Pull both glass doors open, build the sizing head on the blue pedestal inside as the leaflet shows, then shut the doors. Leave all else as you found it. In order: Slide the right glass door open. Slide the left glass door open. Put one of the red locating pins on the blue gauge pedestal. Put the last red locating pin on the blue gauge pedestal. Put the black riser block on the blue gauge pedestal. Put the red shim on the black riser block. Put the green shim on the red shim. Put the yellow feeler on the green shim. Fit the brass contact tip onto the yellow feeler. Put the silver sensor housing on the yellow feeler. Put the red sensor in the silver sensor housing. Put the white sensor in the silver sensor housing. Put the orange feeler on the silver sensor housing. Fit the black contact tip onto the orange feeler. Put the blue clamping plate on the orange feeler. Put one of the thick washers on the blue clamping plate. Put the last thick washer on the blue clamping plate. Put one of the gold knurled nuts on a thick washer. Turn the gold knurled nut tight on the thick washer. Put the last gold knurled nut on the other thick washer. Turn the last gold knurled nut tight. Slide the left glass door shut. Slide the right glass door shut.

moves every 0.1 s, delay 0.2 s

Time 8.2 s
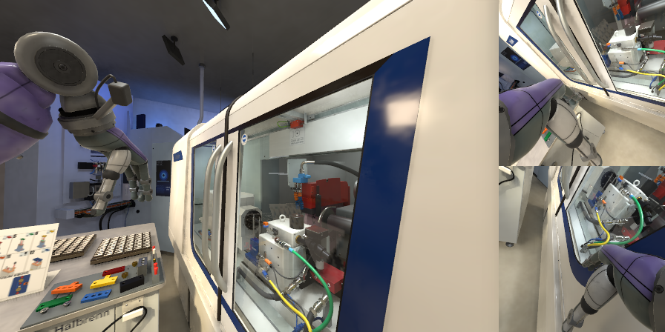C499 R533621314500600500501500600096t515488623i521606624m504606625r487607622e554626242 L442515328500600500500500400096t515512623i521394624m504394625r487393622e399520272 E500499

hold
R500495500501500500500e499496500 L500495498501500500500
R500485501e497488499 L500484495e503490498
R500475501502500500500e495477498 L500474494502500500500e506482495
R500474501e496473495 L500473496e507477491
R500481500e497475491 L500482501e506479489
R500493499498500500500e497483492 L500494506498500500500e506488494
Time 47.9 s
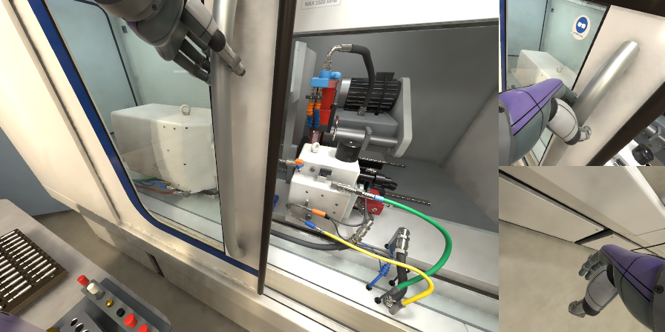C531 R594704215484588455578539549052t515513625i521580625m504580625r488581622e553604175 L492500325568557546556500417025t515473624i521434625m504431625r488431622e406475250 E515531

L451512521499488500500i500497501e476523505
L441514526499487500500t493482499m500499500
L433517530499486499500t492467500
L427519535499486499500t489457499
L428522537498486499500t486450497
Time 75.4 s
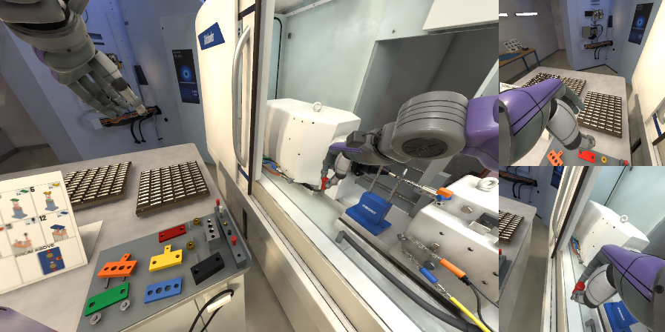C531 R553561335484598512511490599005t515533624i516561625m507545563r490543556e609505250 L441517334525587543587499450052t515487624i521420626m504420625r488419622e394487252 E515531

R527492505500520500500
R528492505500519500500
R529493505499519499500e497493499
R529494505499519499500e496492500
R529494506500520499500
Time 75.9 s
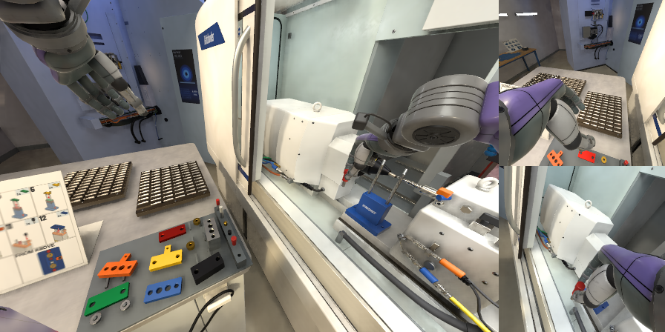C531 R567557338488598516545490589005t515533624i516561625m507545563r490543556e609503249 L441517334525587543587499450052t515487624i521420626m504420625r488419622e394487252 E515531

R530495506500520500500
R531494506500520500500
R533495506500520499500
R532496506500519499500
R533496507500520499500e493496507
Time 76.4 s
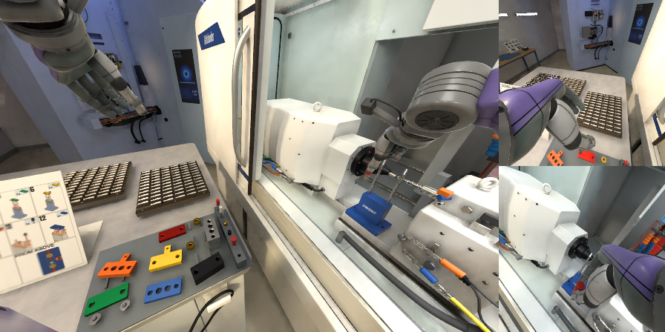C531 R583554341495598519573490568005t515533624i516561625m507545563r490543556e607502250 L441517334525587543587500450052t515487624i521420626m504420625r488419622e394487252 E515531

R532497507500520500500e492496508
R531497507500519500500
R528499506500518500500
R523498505500515499500
R519498504500513499500
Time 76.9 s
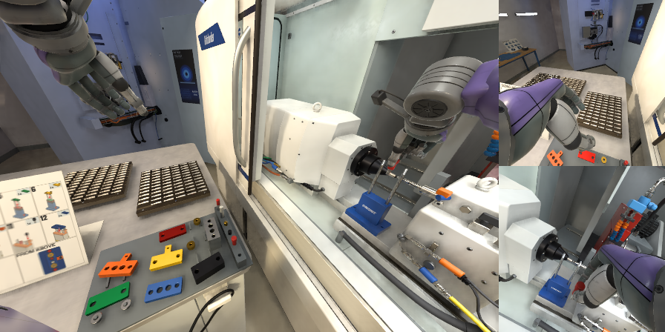C531 R599552344501598520591491540005t515533624i516561625m507545563r490543556e604501255 L441517335525587543587499450052t515487624i521420626m504420625r488419622e395487252 E515531

R512499502500508499500
R506500501
hold
R500500500500500500500
hold
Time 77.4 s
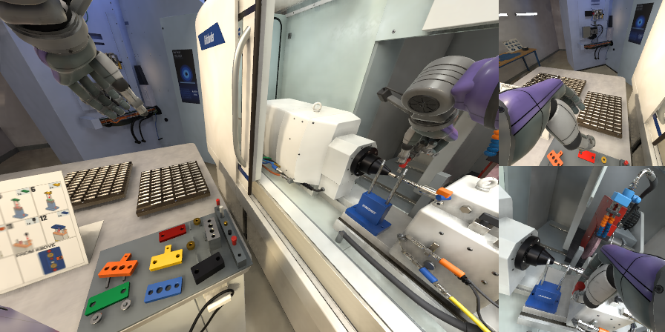C531 R605552345505598519595490528005t515533624i516561625m507545563r490543556e603502257 L441517334525587543587500450052t515487624i521420626m504420625r488419622e394487252 E515531

R501507501
R503520502
R506535502
R508547503500501501500
R509551503
R510553503
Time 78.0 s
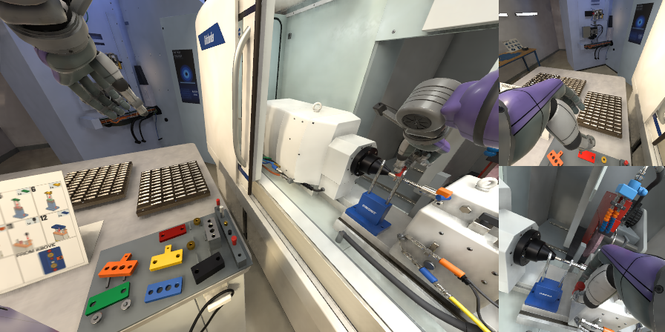C531 R607565346504598519596491528005t515533624i516561625m507545563r490543556e604508259 L441517334525587543587499450052t515487624i521420626m504420625r488419622e395487252 E515531

R509553503
R509553503500500501500e505532507
R511552504e504535507
R514553505e501534508
R518547508501500501500e497528509
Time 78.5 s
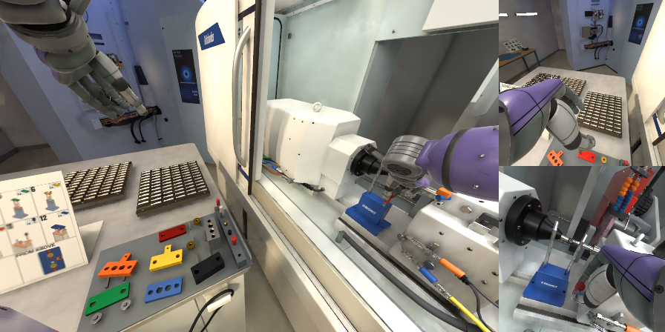C531 R612592348503598518596492527005t515533624i516561625m507545563r490543556e607523263 L441517334525587543587499450052t515487624i521420626m504420625r488419622e395487252 E515531

R523547511e493529511
R526540512e491527512
R526534513
R524527511
R519520509
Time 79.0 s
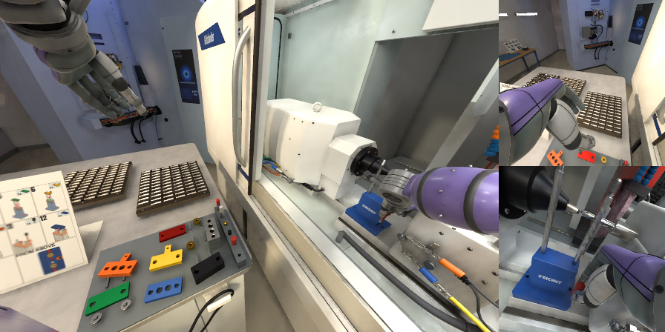C531 R624614353502598518596493527005t515533624i516561625m507545563r490543556e603538269 L441517334525587543587500450052t515487624i521420626m504420625r488419622e394487252 E515531

R512511506
R505505503
hold
hold
R500500501t501511497i502488496
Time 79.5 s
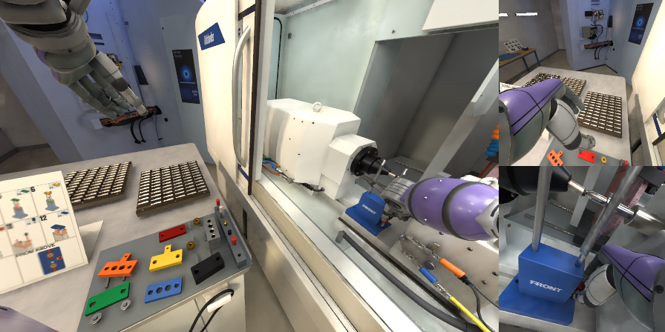C531 R629620356502598519596493527005t515533624i516561625m507545563r490543556e600544271 L441517334525587543587500450052t515487624i521420626m504420625r488419622e394487252 E515531

R502501502500500499500t501513496i502486495
R504502502t501514496
R504504501i502486495
R502505501
R501506501
R500506501
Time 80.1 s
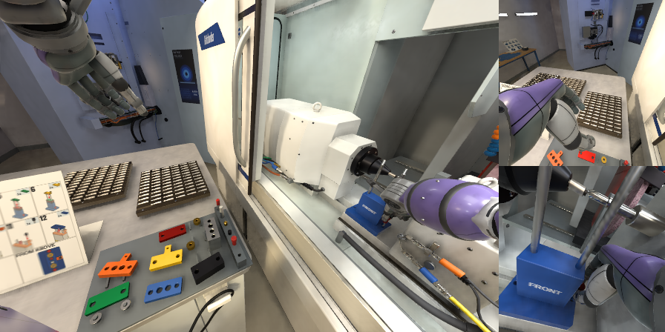C531 R630621357503598519596492527005t515533624i516560625m507545563r490543556e599545272 L441517334525587543587499450052t515487624i521420626m504420625r488419622e395487252 E515531

R500506500
R500506500
R500506500
R500506500
R500506500
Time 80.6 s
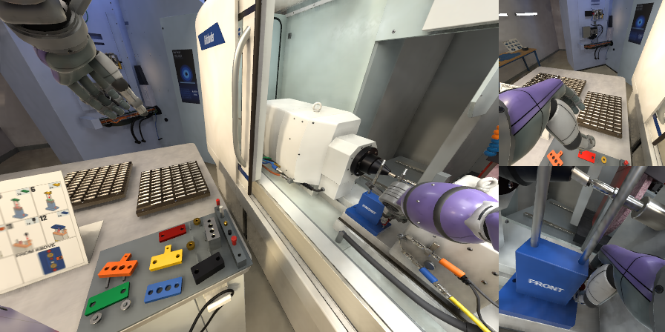C531 R631624357503598519596492527005t515533624i516560625m507545563r490543556e598548273 L441517334525587543587500450052t515487624i521420626m504420625r488419622e394487252 E515531

R500506500
R500500500
hold
hold
hold
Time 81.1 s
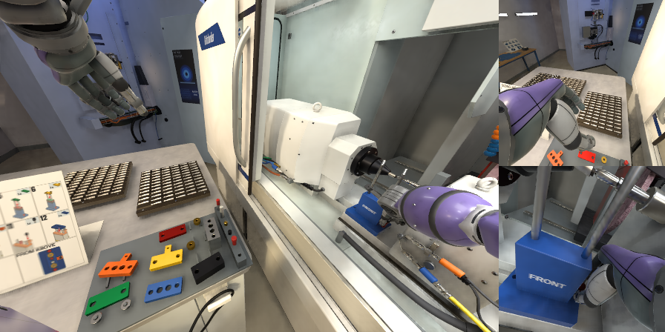C531 R631626357503598519596492527005t514533624i516560625m507545563r490543556e597548273 L441517334525587543587499450052t515487624i521420626m504420625r488419622e394487252 E515531

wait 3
R500501500t502515495
R500503500
R500504500
hold
hold
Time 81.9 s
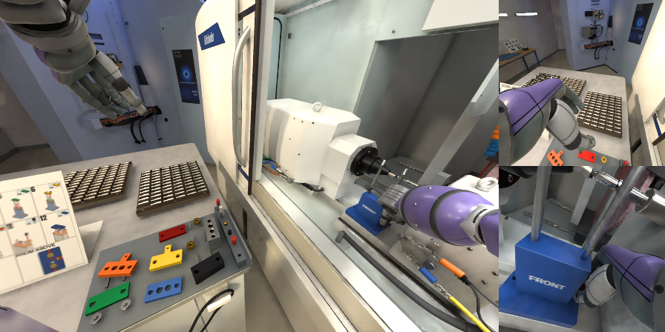C531 R631626357503598519596492527005t514533624i516560624m507545563r490543556e597549273 L441517334525587543587499450052t515487624i521420626m504420625r488419622e395487252 E515531

hold
Ri502489496
Rt501506498i501495498
Rt500499500i500501500
hold
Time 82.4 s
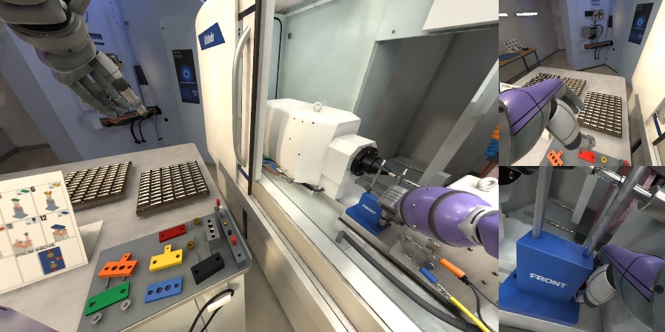C531 R631627357503598519596492527002t515535623i516558624m507545563r490543556e597549273 L441517334525587543587499450052t515487624i521420626m504420625r488419622e395487252 E515531

Rt500499500i500502500
Rt500498500i500502500
Rt500497500i500503500
Rt500497500
Rm500500501r500499501
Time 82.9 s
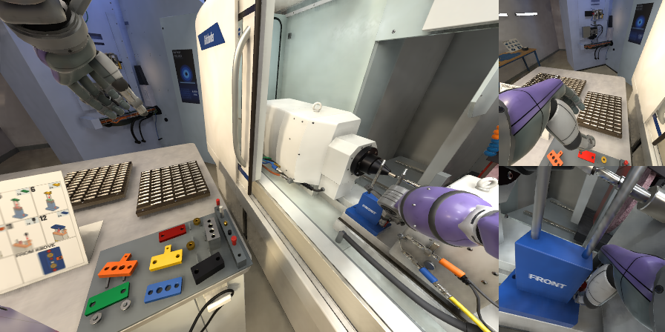C531 R631627357503598519596492527007t515531624i516561624m507545563r490543556e597549273 L441517334525587543587499450052t515487624i521420626m504420625r488419622e394487252 E515531

Rm500499502r500499502
hold
R498492498
R494480496
R485469491t500499500i499502500m500500502r500499503
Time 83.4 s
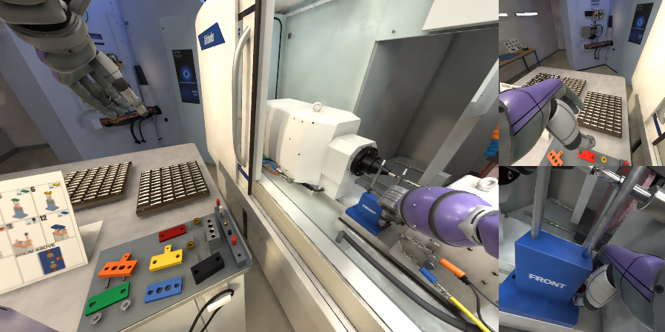C531 R631627357503598519596492527010t515529624i516563624m507544564r490542557e598548272 L441517334525587543587499450052t515487624i521420626m504420625r488419622e395487252 E515531

R473466486t500498501i499503501m500498504r500499505
R467463484m500500506r500498506e516468486
R468460485r500499505e512468487
R474456487m500500503e509471488
R480453490m500500502r500500502e506473489
